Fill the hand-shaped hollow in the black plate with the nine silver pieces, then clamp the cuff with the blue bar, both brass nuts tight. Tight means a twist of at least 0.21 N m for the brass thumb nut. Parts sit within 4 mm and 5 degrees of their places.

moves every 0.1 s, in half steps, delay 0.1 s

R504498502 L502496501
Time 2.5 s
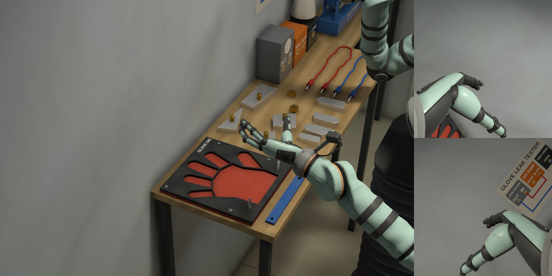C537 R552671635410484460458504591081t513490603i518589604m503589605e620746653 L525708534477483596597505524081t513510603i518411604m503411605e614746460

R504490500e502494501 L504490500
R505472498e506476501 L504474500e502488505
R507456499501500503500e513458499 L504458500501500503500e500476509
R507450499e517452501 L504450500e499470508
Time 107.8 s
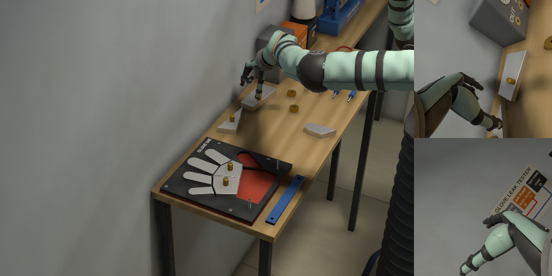C537 R570658652410483460458505591081t513490603i518589604m503589605e643731670 L525758647478597486553500415045t513500605i513421605m505464562e557692560

L536512571503468497500
L528522550501476498500
L517526525501486498500
L507526503
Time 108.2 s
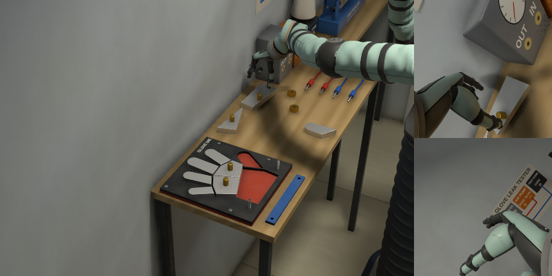C537 R571658652410483460458505591081t513490603i518589604m503589605e643731670 L532761662484597484570500428045t513500605i513421605m505464562e570696581

L501518494
hold
hold
L502496496
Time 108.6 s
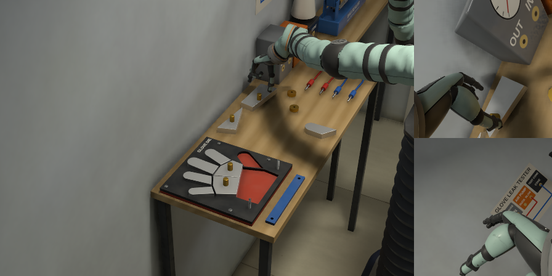C537 R571658652410483459458505591081t513490603i518589604m503589605e643731670 L532765662484597484570500429045t513500605i513421605m505464562e574699583

hold
hold
L501496494
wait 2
L502496496
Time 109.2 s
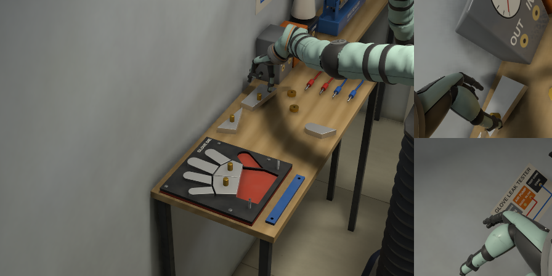C537 R571658652410483459458505591081t513490603i518589604m503589605e643731670 L532765662484597484571500429045t513500605i513421605m505464562e573699583

hold
hold
L502518496
L502540496
L503540497
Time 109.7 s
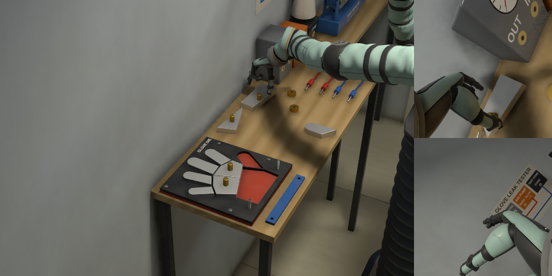C537 R571658652410483459458505591081t513490603i518589604m503589605e643731670 L532768661484597484571500429045t513500605i513421605m505464562e575700584

L504532495
L502516495
hold
hold
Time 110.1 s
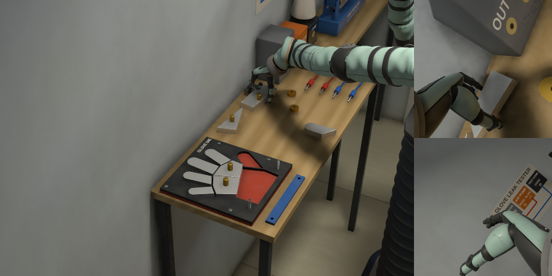C537 R571658652410483459458505591081t513490603i518589604m503589605e643731670 L532774661485597484571500429045t513500605i513421605m505464562e581704587

Lt500498500i500503500
Lt500496500i500505500
Li500505500
Lt500496500i500505500
Lt500497500i500505500
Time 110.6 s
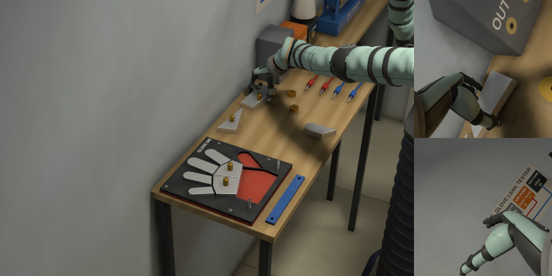C537 R571658652410483459458505591081t513490603i518589604m503589605e643731670 L532774661484597484571500429040t513497605i513426605m505464562e581704587

Lt500497500i500505500
Lt500497500i500501500
Lt500497500
Lt500497500i500499500
Lt500496500
Lt500496500
Lt500496500
Lt500494500i500508500m500500499
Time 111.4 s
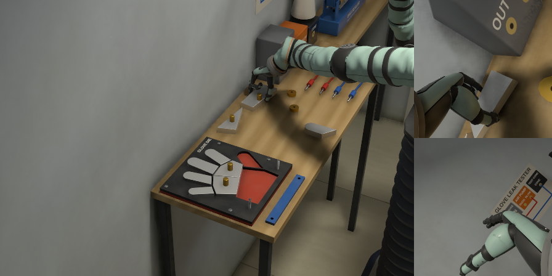C537 R571658652410483459458505591081t513490603i518589604m503589605e643731670 L532774661484597484571500429031t513490605i513429605m505464562e581704587

Lt501485498i501516498m500500497
Lt502478496i502523496
Li502521497m500500497
Lt501477495i502523496m500500497
L503494497
L503490497m500500497
L503468497
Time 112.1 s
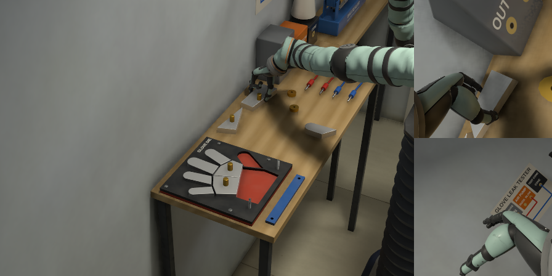C537 R571658652410483459458505591081t513490603i518589604m503589605e643731670 L532774661484597484571500429029t513488604i512431605m506463558e581704587

L502446496
L500438496m500500498
L502440496e473468488
L503460497e485476495
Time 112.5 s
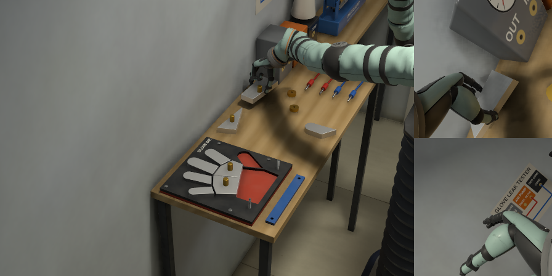C537 R571658652410483459458505591081t513490603i518589604m503589605e643731670 L532766662484597484571500429029t513488604i512431605m506463555e574700583

Lm500499498
L502494496
hold
L502492495
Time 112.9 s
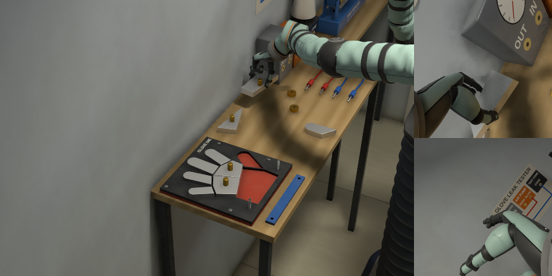C537 R571658652410483459458505591081t513490603i518589604m503589605e643731670 L532762662484597484571500429029t513488604i512431605m506463553e572697582

L501478487498506499500
L500466476495516498500
L498470451485534493500
L498478427475550491500
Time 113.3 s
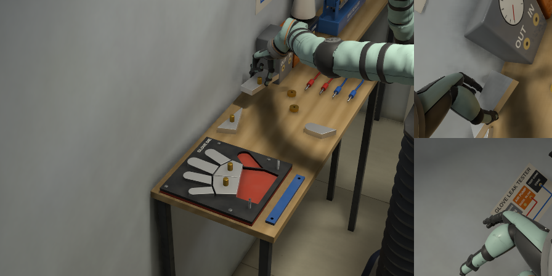C537 R571658652410483459458505591081t513490603i518589604m503589605e643731670 L532758659484597483566498425029t513488604i512431605m506462553e568695578

L496484411471560491500
L498488407470564493500
L497490409475566491500
L498492411479568488500e473490429
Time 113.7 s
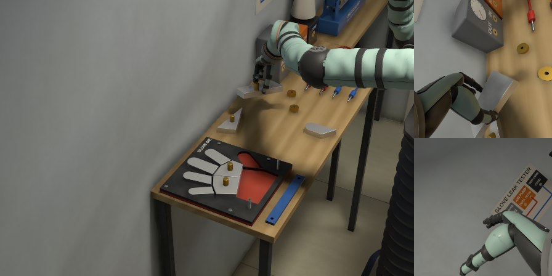C537 R570658652410483459458505591081t513490603i518589604m503589605e643731670 L531756642479593472530478407029t513488604i512431605m506462553e557692561

L498492416482568485500
L498492418484568482500
L498494418485568480500t500478496
L497494420484568482500
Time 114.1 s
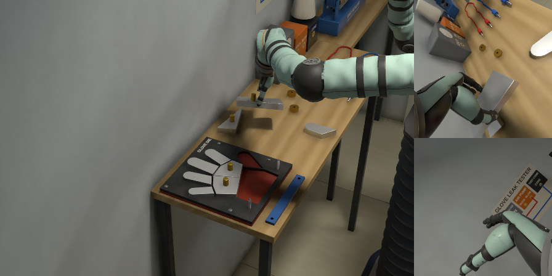C537 R571658652410483459458505591081t513490603i518589604m503589605e643731670 L530755623473592472478466409029t513488604i512431605m506462553e552690546

L497494420486568483500
L498494418492570483500
L498496416497570481500
L497496415501570478500
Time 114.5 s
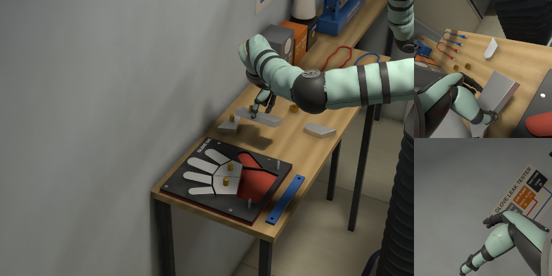C537 R570658652410483459458505591081t513490603i518589604m503589605e643731670 L529755606471593479432464436029t512488605i512431605m506462553e551692536

L494498416500572476500
L496498417500572476500
L496498417503572479500
L496500412506572481500
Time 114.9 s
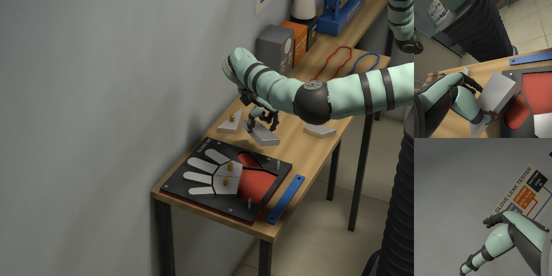C537 R570658652410484459458505591081t513490603i518589604m503589605e643731670 L527755588479598494404478480029t511488605i512431605m506462553e552693529

L495500410511572481500
L495502410516572479500
L495506414515570476500
L494514421513564477500
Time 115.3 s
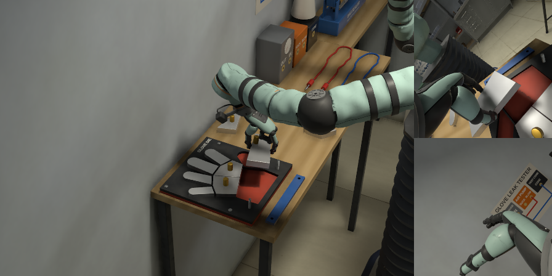C537 R570658652410483459458504591081t513490603i518589604m503589605e643731670 L526756569495599511406492533029t511488605i512431605m506462553e553694521

L496532441507548484500
L499546462503530488500
L503542484501514494500
L504530495500504500500
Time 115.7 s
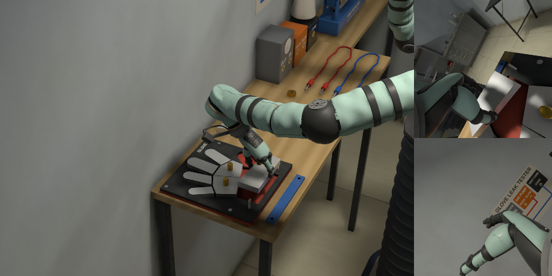C537 R570658652410484459458504591081t513490603i518589604m503589605e643731670 L525763556514598516423500564029t511488605i512431605m506462553e554699520

L504516500
hold
hold
hold
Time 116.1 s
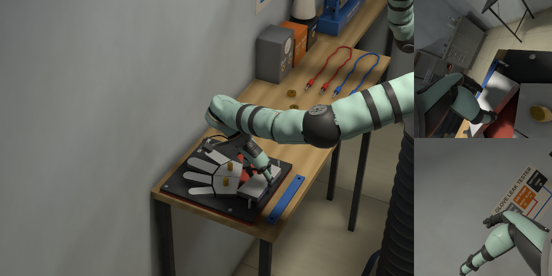C537 R570658652410484459458504591081t513490603i518589604m503589605e643731670 L525768556514598516424500565029t511488605i512431605m506462553e555702521

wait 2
L504494502t503477495
L503494503
L503494503
hold
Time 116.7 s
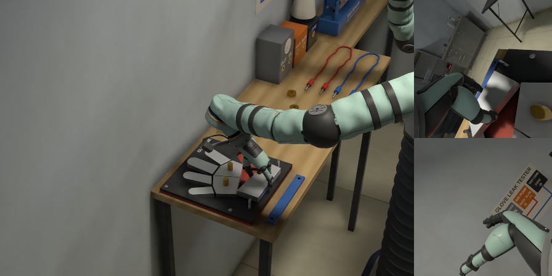C537 R570658652410484459458505591081t513490603i518589604m503589605e643731670 L525768556514598516424500565029t512488605i512431605m506462553e555702521

hold
L501496503497496503500
L501498503493492506500
L501498503495492506500
L502498501
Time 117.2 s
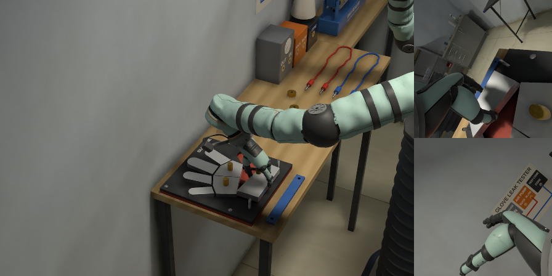C537 R570658652410484459458505591081t513490603i518589604m503589605e643731670 L525769557512598514422500563029t513488605i512431605m506462553e555702522

L503502499500500500500
L504504500
L504504502
L503504499
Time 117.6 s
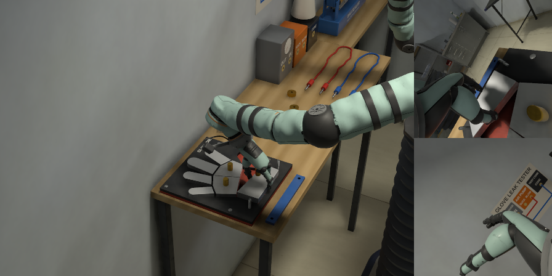C537 R570658652410484459458505591081t513490603i518589604m503589605e643731670 L525770557511599513421500562029t513488605i512431605m506462553e555703523

L504502500
L507498499
hold
L504496500t501483497i502517498
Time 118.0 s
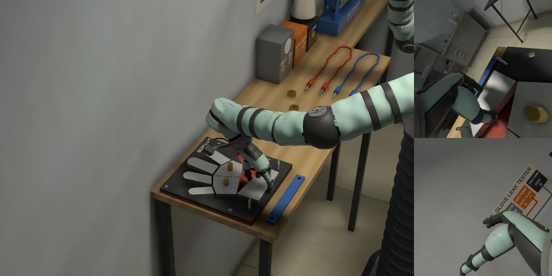C537 R570658652410484459458505591081t513490603i518589604m503589605e643731670 L525772557510599513421500562029t513489605i513431605m506462553e555704523

Lt500494500i500505500
Lt500499500i500499500
Lt500501500i500498500
Lt500501500i500498500
Lt500501500i500497500
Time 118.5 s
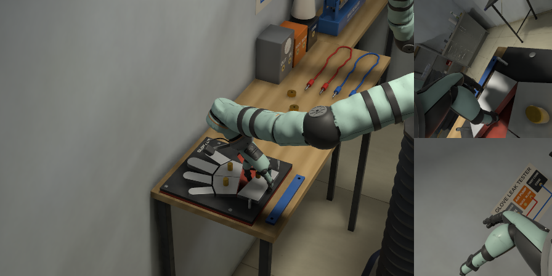C537 R570658652410483459458505591081t513490603i518589604m503589605e643731670 L525772557511599513421500562033t513491605i513430605m506462553e555704523

Lt500506500i500494500m500500501
Lt500511499i500491500m500501505
Lt500508500i500495500m500502506
Lt500504500m500501506
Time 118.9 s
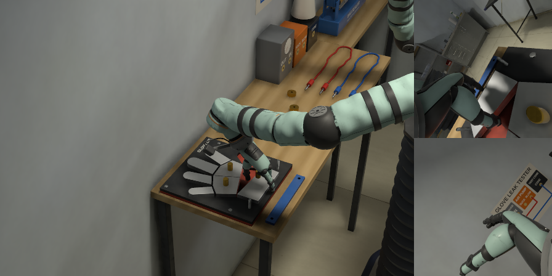C537 R570658652410483459458505591081t513490603i518589604m503589605e643731670 L525772556510599513421500562044t513499604i513422605m506463555e555704523

Lm500500505
Lt500499500
hold
Lm500500501
hold
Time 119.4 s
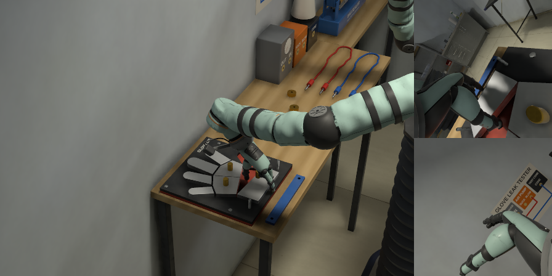C537 R570658652410483459458505591081t513490603i518589604m503589605e643731670 L525772556510599513421500562045t513500605i513422605m506464562e555704523

L503494499t500501500i500498500
L504478500
L503456503500498500500t500498500i500503500
L497438521501488498500t500492500i500509500
L494434543503474497500t500489500i500511500
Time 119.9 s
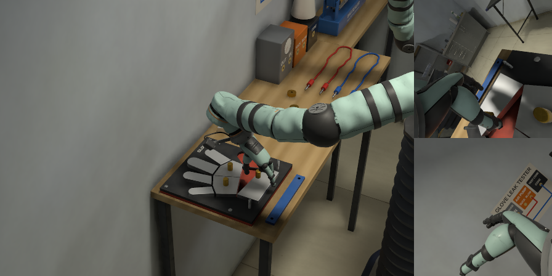C537 R570658652410483459458504591081t513490603i518589604m503589605e643731670 L525765557510599514420500560044t513500605i513423605m506464562e555701521

L488454571508454497500t500489500i500511500
L483478596511440496500t500491500i500511500
L481492605513434495500t500492500i500505500
L483496606514434498500t500493500i500505500
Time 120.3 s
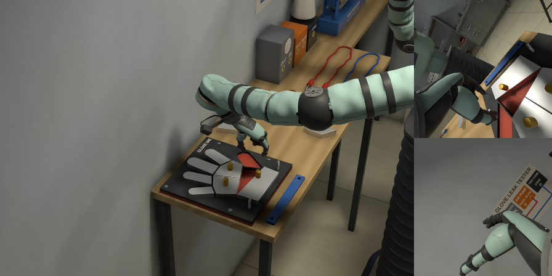C537 R570658652410484460458505591081t513490603i518589604m503589605e643731670 L522758575506597523404500527024t513487605i513436606m506464562e552697529

L484496604513434501500t500497499i501507499e510524551
L485498605514432502500t500500499i500503500
L485500605514432504500t500498500i500503500
L483498606513432506500t501490498i501508498m500500499
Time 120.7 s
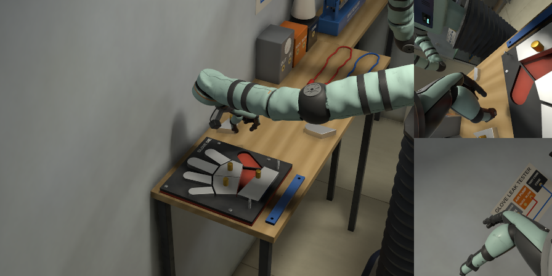C537 R570658652410483459458505591081t513490603i518589604m503589605e643731670 L517758598493595532403500478018t513483604i513441605m506464562e554701540

L484498603512434508500t500500501i500501500m500500501
L487500597512438508500t500501500i500497500
L487504582511448509500i499494501
L490512566509458509500
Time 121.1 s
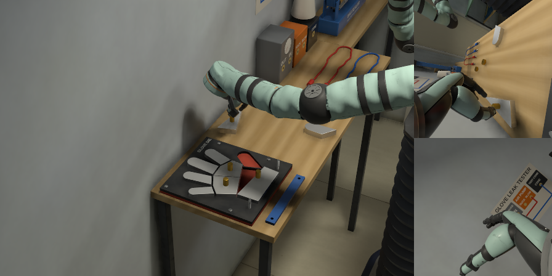C537 R570658652410483459458505591081t513490603i518589604m503589605e643731670 L513758620475592531423500436015t513481604i513442605m506464563e556704544

L496520538506476507500
L502522516503490503500
L503514503
hold
